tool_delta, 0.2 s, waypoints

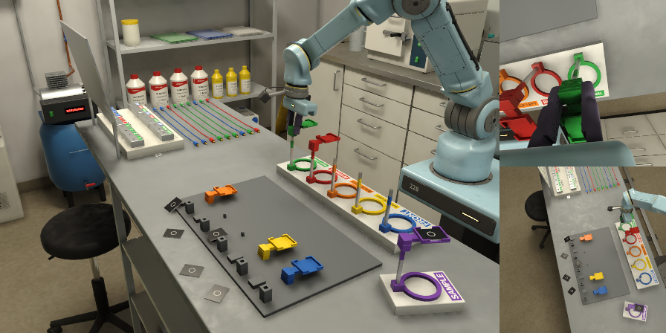R 112 450 1172, -12 99 -7, -50 0 86, 23. Base. Camera 612, 0 44 90, 100 1 0

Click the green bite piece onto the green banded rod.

R499501506500500500477
